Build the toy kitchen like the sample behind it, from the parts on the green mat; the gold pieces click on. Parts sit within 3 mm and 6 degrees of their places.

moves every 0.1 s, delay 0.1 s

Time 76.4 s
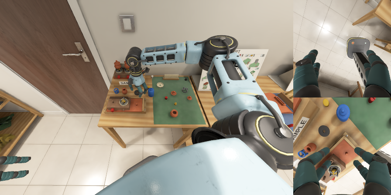C553 R494614353500600501571501430058t519463631i519537631m481537631r481463631e566545330 L399583245500600500588500547112t519566631i519434631m481434631r481566631e385556175 E472553

R560508527499500500500
R560510527
R560511527e532503486
R559512527
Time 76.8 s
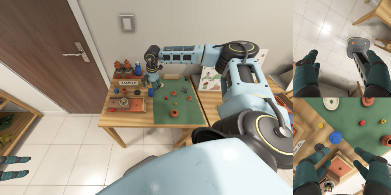C553 R511616362500600500571500430058t519463631i519537631m481537631r481463631e579547325 L399583245500600500588500547112t519566631i519434631m481434631r481566631e385556175 E472553

R558513527
R557516526
R554519524
R542522518
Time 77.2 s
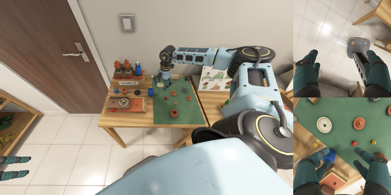C553 R533622372500600500571500430058t519463631i519537631m481537631r481463631e587549321 L399583245500600500588500547112t519566631i519434631m481434631r481566631e385556175 E472553

R529522512
R516516506
hold
hold
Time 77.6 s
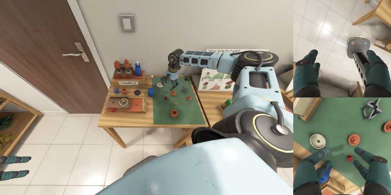C553 R540628375500600500571500430058t519463631i519537631m481537631r481463631e588551320 L399583245500600500588500547112t519566631i519434631m481434631r481566631e385556175 E472553

hold
hold
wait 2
R498499499
hold
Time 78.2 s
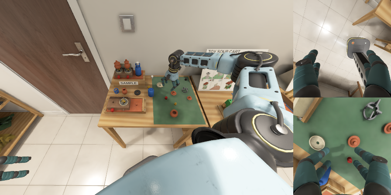C553 R540629376500600500571500429058t519463631i519537631m481537631r481463631e588551320 L399583245500600500588500547112t519566631i519434631m481434631r481566631e385556175 E472553

hold
hold
hold
B504500500
B514502499
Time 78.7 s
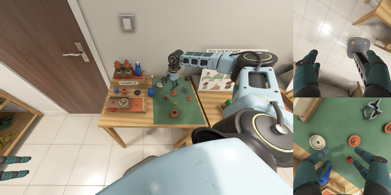C553 R540628376500600500571500430058t519463631i519537631m481537631r481463631e588551321 L399583245500600500588500547112t519566631i519434631m481434631r481566631e385556176 E472553

B528503499
B539504498
R497502503 B544505498
B540505498
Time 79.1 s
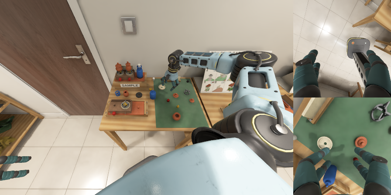C553 R539629376500600500571500430058t519463631i519537631m481537631r481463631e588551320 L398583245500600500588500547112t519566631i519434631m481434631r481566631e385556175 E472553

B530503499
B516501500
hold
hold
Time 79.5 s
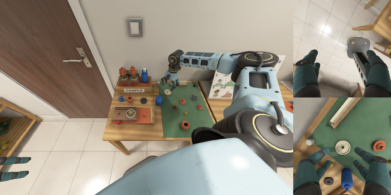C553 R540629374500600500571500430058t519463631i519537631m481537631r481463631e590551318 L399583244500600499588500547112t519566631i519434631m481434631r481566631e387556173 E472553

hold
hold
hold
hold
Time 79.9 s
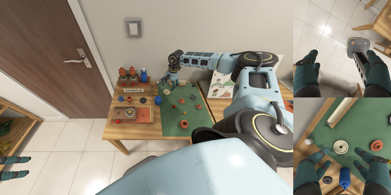C553 R540628376500600500571500429058t519463631i519537631m481537631r481463631e588551321 L398583245500600500588500547112t519566631i519434631m481434631r481566631e385556176 E472553

hold
hold
hold
hold
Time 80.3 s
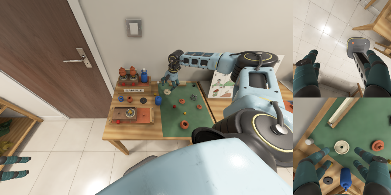C553 R540628375500600500571500429058t519463631i519537631m481537631r481463631e588551320 L399583245500600500588500547112t519566631i519434631m481434631r481566631e385556175 E472553

R500512500
R500523500
R500533500
R500535500
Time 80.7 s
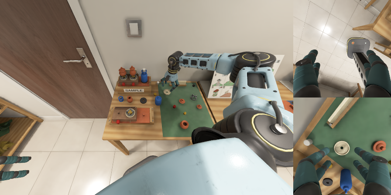C553 R540633376500600500571500430058t519463631i519537631m481537631r481463631e587553321 L399583245500600500588500547112t519566631i519434631m481434631r481566631e385556175 E472553

R500531500
R500524499
R500514499
hold
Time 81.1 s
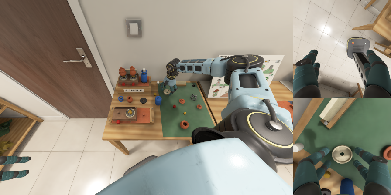C553 R539643376500600500571500430058t519463631i519537631m481537631r481463631e584556322 L399583245500600500588500547112t519566631i519434631m481434631r481566631e385556175 E472553

hold
hold
R501500499t500506500i500494500m500494500r500506500
Rt500512500i500488500m500488500r500512500
Rt500512500i500488500m500488500r500512500
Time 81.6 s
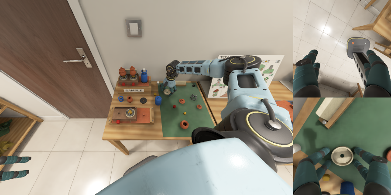C553 R539644376500600500571500430049t519468631i519533631m481533631r481467631e584556323 L399583245500600500588500547112t519566631i519434631m481434631r481566631e385556175 E472553

Rt500511500i500488500m500488500r500512500
Rt500501499i500498499m500497499r500503499
Rt500504498i500493498m500491498r500507498
Rt500505498i500491497m500490497r500508497
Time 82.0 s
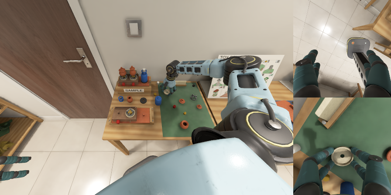C553 R540644376500600500571500430039t519472631i519528631m481529631r481472631e584556323 L399583245500600500588500547112t519566631i519434631m481434631r481566631e385556175 E472553

hold
hold
R500497499i500493499
R499484498500499500500
